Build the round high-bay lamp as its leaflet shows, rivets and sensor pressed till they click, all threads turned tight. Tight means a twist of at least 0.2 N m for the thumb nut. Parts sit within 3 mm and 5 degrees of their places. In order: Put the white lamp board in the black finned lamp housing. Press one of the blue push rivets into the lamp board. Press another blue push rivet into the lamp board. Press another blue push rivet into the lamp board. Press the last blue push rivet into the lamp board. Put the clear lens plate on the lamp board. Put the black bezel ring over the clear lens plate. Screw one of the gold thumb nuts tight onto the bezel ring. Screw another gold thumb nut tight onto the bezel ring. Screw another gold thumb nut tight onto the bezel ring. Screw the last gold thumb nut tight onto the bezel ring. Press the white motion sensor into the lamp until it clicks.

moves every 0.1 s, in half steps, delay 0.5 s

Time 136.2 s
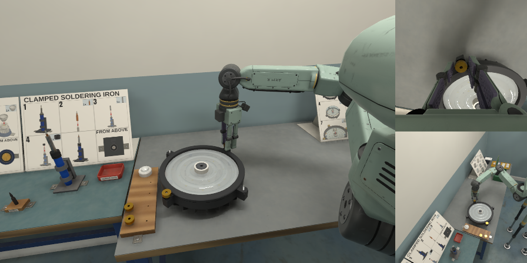C528 R525595413500600500551500414032e611538384

R500500500500390500500
R500500500500390500500e498502501
R500500500500392500500
R500500500500390500500
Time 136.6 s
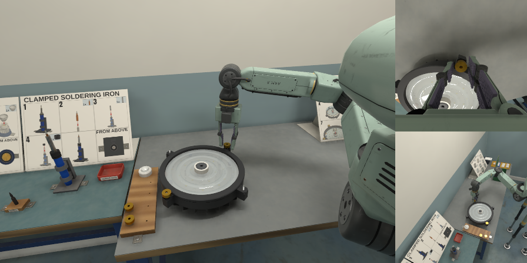C528 R525595413500600500597500477032e611545386

R500500500500390500500e500494498
R500500500500392500500
R500500500500392500500e500506502
R500502500500392500500e500502500
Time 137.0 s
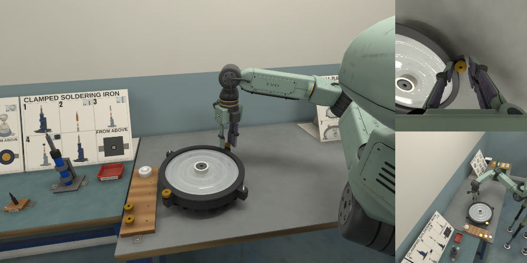C528 R525595413500600500583500556032e611549387

R500500500500392500500e503492497
R500498500500388500500
R500500500500392500500e497508503
R500502500500390500500e500492498
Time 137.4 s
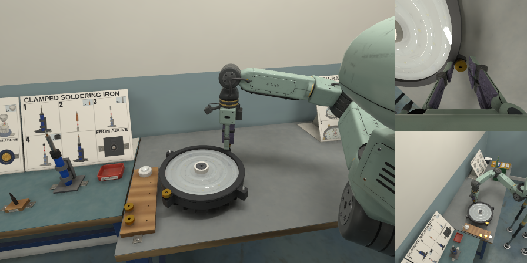C528 R525595413500600500524500597032e610549387

R500500500500392500500
R500498500500390500500e500506502
R500500500500392500500e499490498
R500500500500392500500
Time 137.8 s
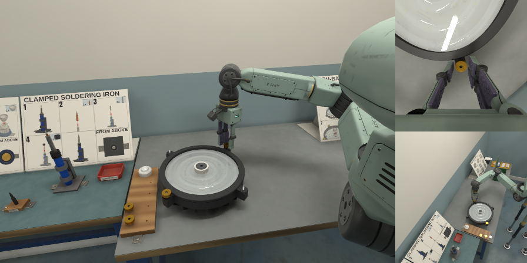C528 R525595413500600500436500577032e610550387

R500500500500390500500
R500500500500414500487
R500500500500460500500
hold
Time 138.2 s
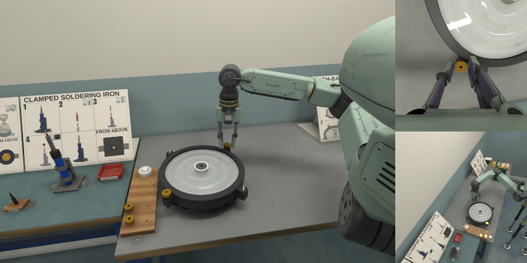C528 R525595413500600500400500506032e610550387

hold
hold
hold
R500500500500528500493e501484496
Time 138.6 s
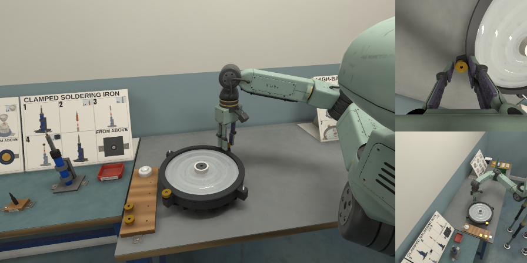C528 R525595413500600500419500442030e610552388

R500500500500574500504
R500500500500606500500
R500500500500618500500
R500500500500618500500
R500500500500618500500
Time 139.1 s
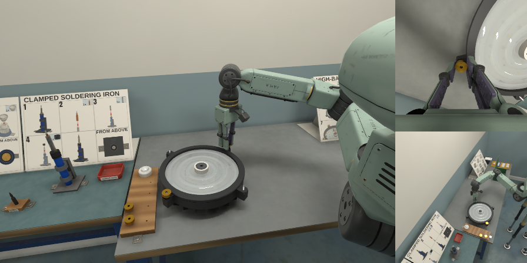C528 R525595413500600500420500440024e610552388

R500500500500618500500
R500500500500618500500
R500500500500616498500
R500500502500616500500e496494499
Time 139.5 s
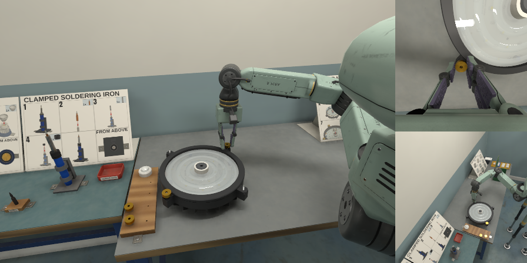C528 R525595413500600500400500506024e611546386

R500500502500618500500e500506502
R500500502500620500500e501512504
R500500500500616500500
R500500500500616500500e500498500
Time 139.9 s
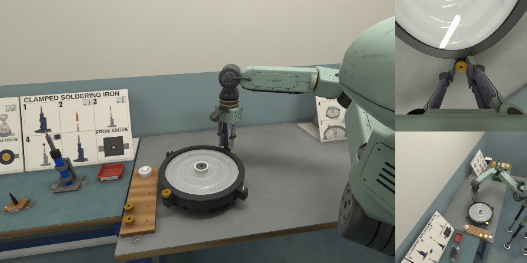C528 R525595413500600500442500581024e611539384

R502500500500618500500e500502500
R502500500500618500500e498498500
R502500500500618500500e500504502
R502500500500620500500
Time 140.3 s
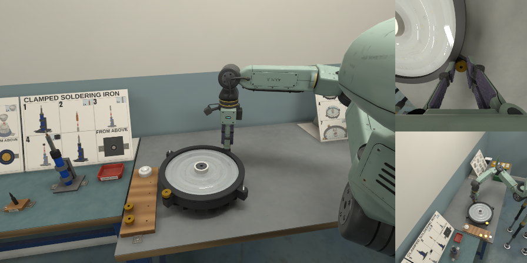C528 R525595413500600500515500599024e610539384

R502500500500616500500e500500500
R502500500500618500500e498498500
R502500500500618500500e500506502
R502500500500618500500e498502501
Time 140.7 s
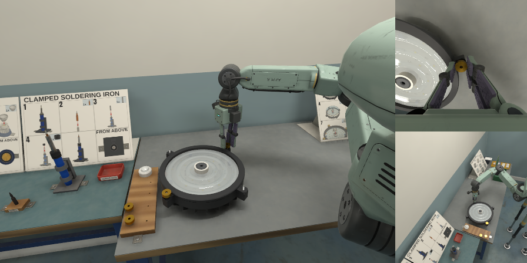C528 R525595413500600500586500551024e610538383

R502500500500618500500
R502500500500618500500
R500500500498590500500
R500500500500546498500
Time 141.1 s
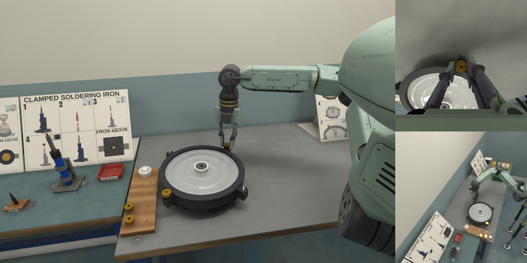C528 R525596413500600500589500455024e611538383

hold
hold
hold
R502500500500500500510
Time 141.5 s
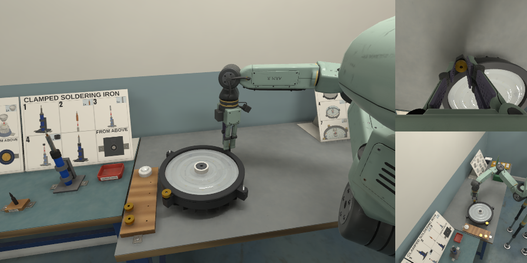C528 R525596413499600500522500402024e610534382

R502500500500500500508
hold
hold
R498500500500490500500
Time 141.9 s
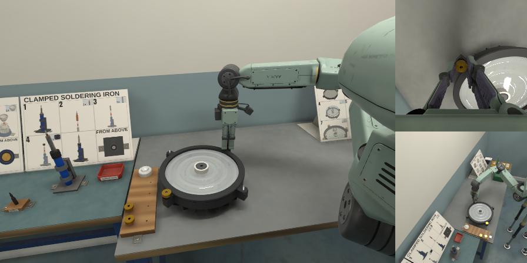C528 R525596413500600500501500400024e610532381

R498500500500476500500
R500500500500450500500e504524509
R500500500500414500500
R500502500500392500500
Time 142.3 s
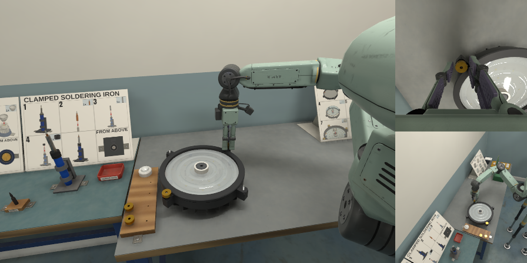C528 R525596413500600500501500400034e610532381

R500502500500386500500
R500500500500386500500
R500500500500386500500
R500500500500384500500
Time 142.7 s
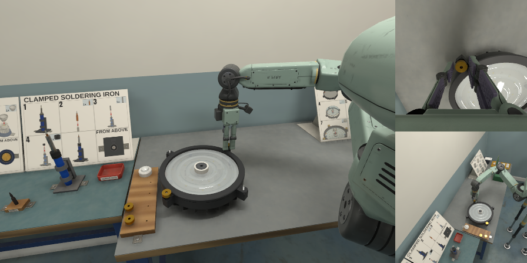C528 R525595413500600500521500402032e610534382

R500500500500386500500e497534512
R500500500500388500500
R500502500500386500500
R498500500500386500500e498502501
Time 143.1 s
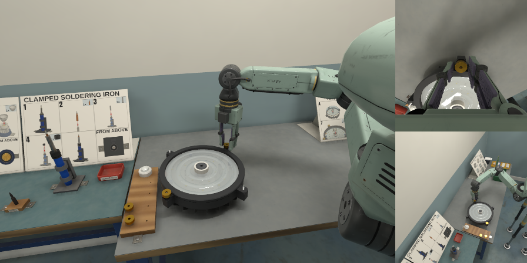C528 R525596413500600500581500441032e611542385

R498500500500386500500
R500500500500386500500
R502500500500388500500e500494498
R500500500500386500500e501484496
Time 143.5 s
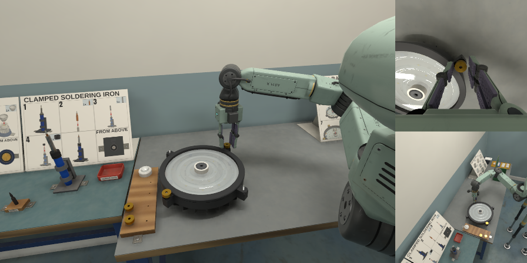C528 R525596413500600500594500534032e611549387

R500498498500386500500
R500500500500388500500e500500500
R500502500500386500500e500494498
R500500500500386500500
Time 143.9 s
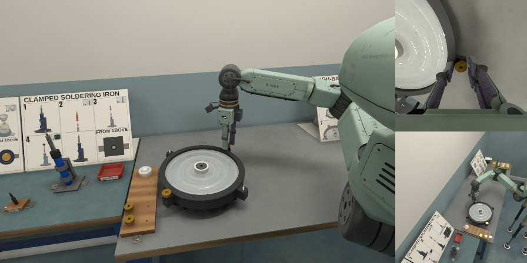C528 R525596413500600500536500593032e610551388

R500500500500384500500e502504500
R500500500500388500500e503490497
R500500500500388500500
R500500500500384500500e500508502
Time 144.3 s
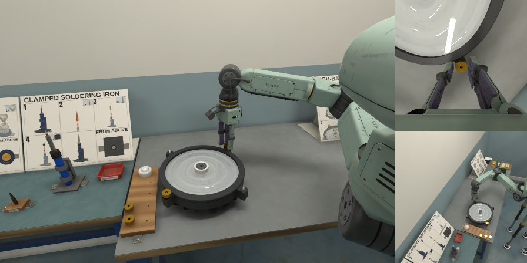C528 R525596413500600500452500588032e610550387

R500500500500384500500e503490497
R500500500500412500487
R500500500500458500500
hold
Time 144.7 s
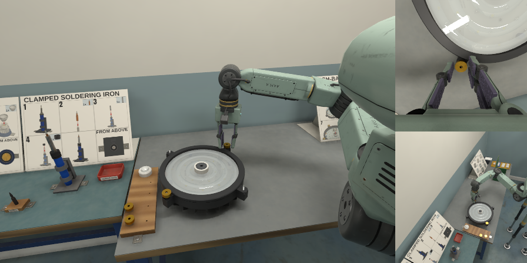C528 R525596413500600500405500531032e610549387

hold
hold
hold
R500500500500526500493
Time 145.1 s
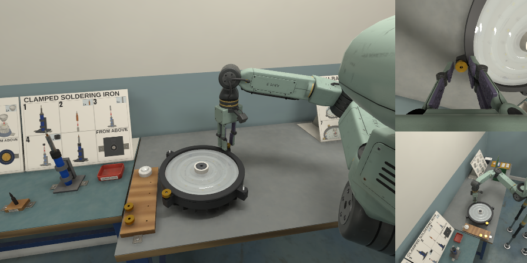C528 R525596413500600500416500445031e610549387

R500500500500574500504
R500500500500606500500
R500500500500618500500
R500500500500616500500e501462488
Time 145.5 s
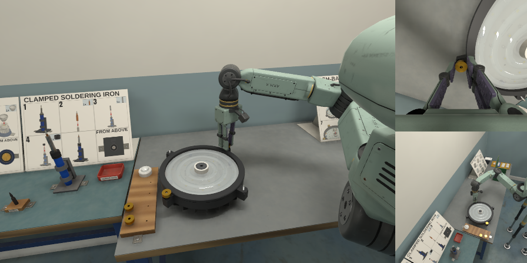C528 R525596413500600500419500441024e610550387

R500500500500618500500
R500500500500618500500
R500500500500618500500e499490496
R500500500500618500500e499496498
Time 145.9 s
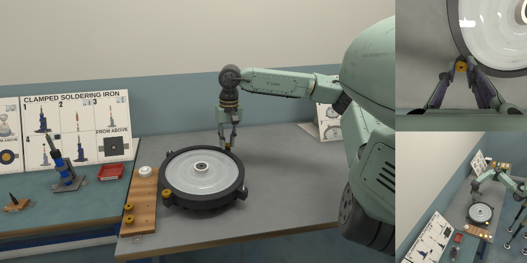C528 R525596413500600500400500496024e611546386

R500498500500616500500e500504502
R500498500500616500500e500502502
R500498502500618500500
R500498502500620500500e498498500
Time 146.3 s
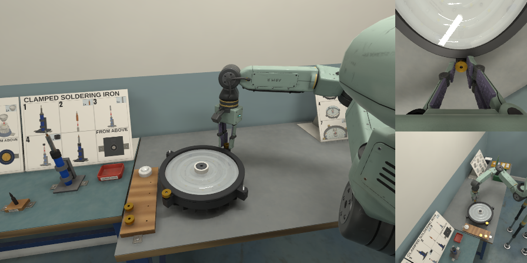C528 R525596413500600500434500575024e611539384

R500498502500618500500
R500498500500618500500e500504502
R502498500500616498500e500502502
R502498500500616498500e498500501
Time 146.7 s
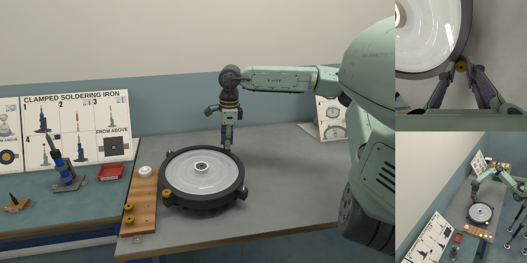C528 R525596413500600500516500599024e611539384

R502498500500620500500e500500500
R502498500500620500500e499494498
R502498500500620500500e498500500
R502498500500618500500e499494498
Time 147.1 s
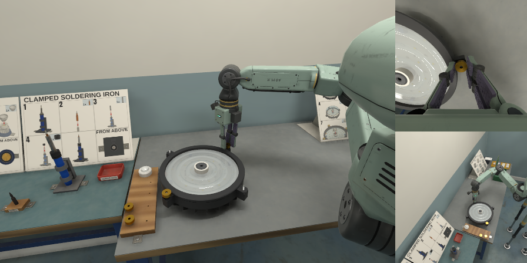C528 R525596413500600500586500550024e611538383

R502498500500620500500e500504502
R502498500500616498500e498498501
R502498500500618500500
R502498500500590500500
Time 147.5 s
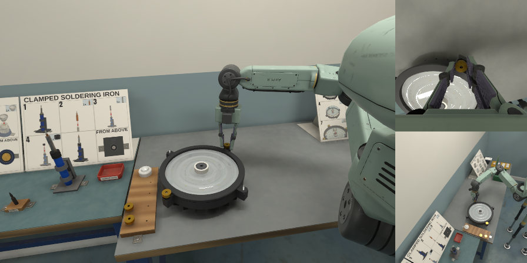C528 R525596413500600500593500465024e611538383

R502498500500544500500
hold
R500498500499502498500
hold
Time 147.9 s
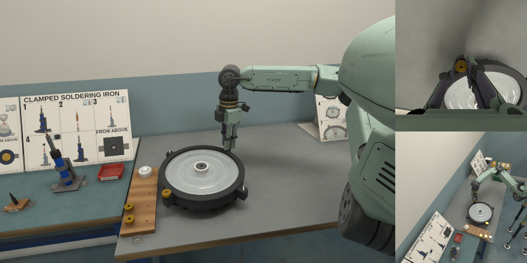C528 R525596413500600500541500409024e611538383

R502498500500500500500
hold
hold
R500498500500498500510
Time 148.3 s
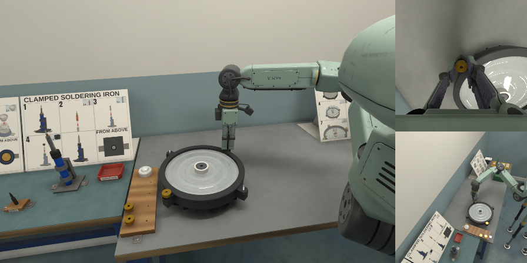C528 R525596413500600500501500400024e610534382

R500498500500498500508
hold
hold
R500500500500492500500
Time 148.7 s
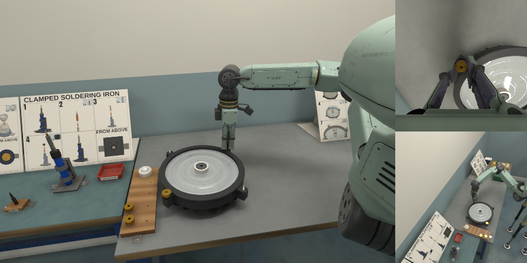C528 R525596413500600500500500400024e610534382

R500502500500478500500
R498502500500450500500
R498502500500414500500
R500500500500390500500e503538513
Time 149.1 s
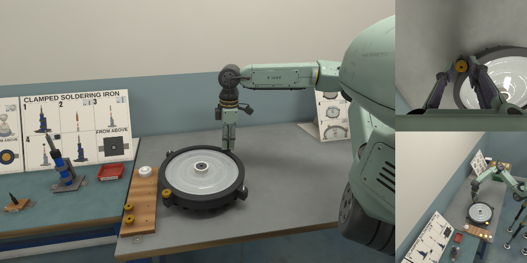C528 R525596413500600500501500400032e610534382

R500500500500388500500
R500500498500386500500
R500500500500384500500
R500502500500386500500
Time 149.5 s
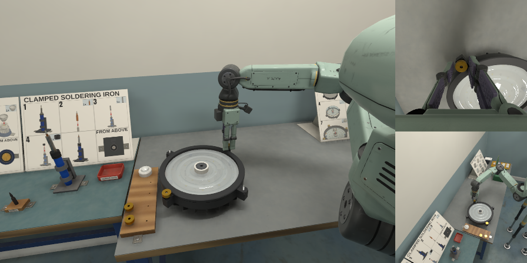C528 R525596413500600500529500404032e610536383

R500500500500384500500e495532511
R498500500500388500500
R498500500500386500500e500506502
R500500500500384500500e500494498
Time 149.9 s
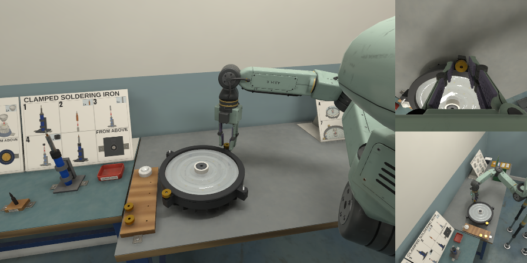C528 R525596413500600500591500459032e611543385

R502500500500386500500
R500500500500386500500e504502499
R500502500500384500500e500492498
R500500500500386500500
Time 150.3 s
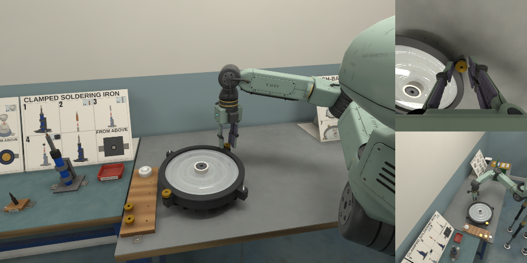C528 R525596413500600500590500543032e610550387

R500500500500384500500e500506502
R500500500500384500500e500492498
R500500500500386500500
R500500500500384500500e500508502
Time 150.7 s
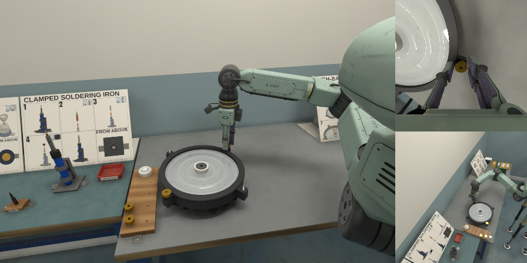C528 R525596413500600500536500593032e610550387

R500500500500386500500e503492497
R500500500500386500500
R500500500500386500500e500508502
R500500500500384500500e500492498
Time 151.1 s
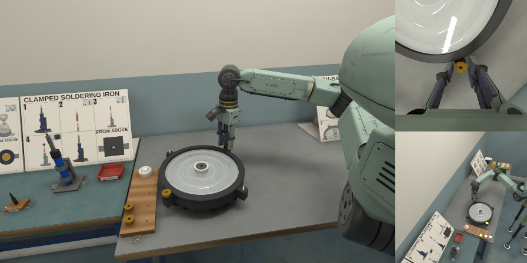C528 R525596413500600500443500582032e610549387

R502500500500386500500
R500500498500412500487
R498500500500458500500
hold
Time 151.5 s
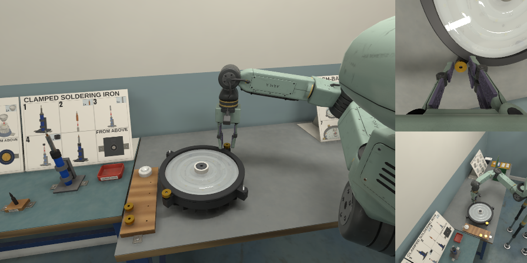C528 R525596413500600500402500520032e610550387

hold
hold
hold
R498500500500526500493
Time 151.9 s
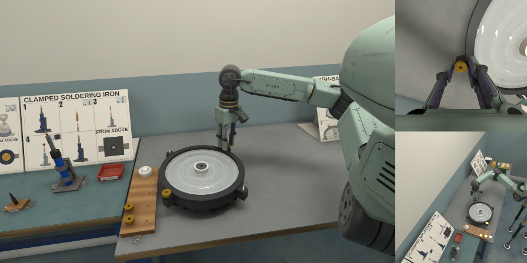C528 R525596413500600500419500442031e610551388

R498500500500574500504
R498500500500608500500e502468490
R498500500500618500500
R498500500500620500500
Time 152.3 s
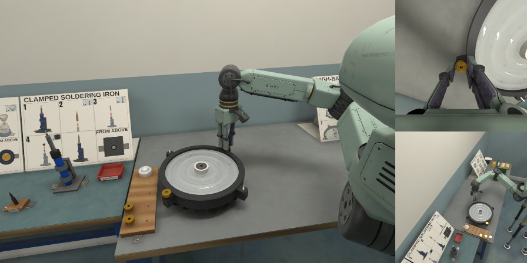C528 R525596413500600500420500440024e610551388

R498500500500618500500
R498500500500620500500
R498498500500620500500
R498498500500616500500e499490498
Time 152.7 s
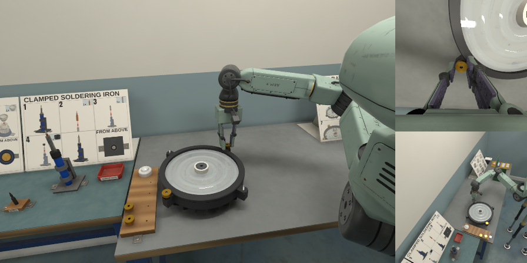C528 R525596413500600500400500494024e610548387

R498498500500618500500
R498498500500620500500e498496500
R498498500500618500500e500504502
R498498500502616500500e500498498
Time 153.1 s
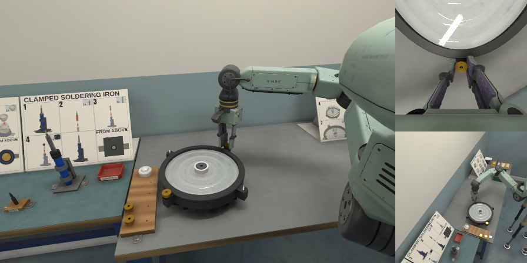C528 R525596413500600500433500574024e610541384

R498498500502616500500e500502500
R500498502500618500500
R500498502500618500500e500502502
R500498500500620500500e500502502
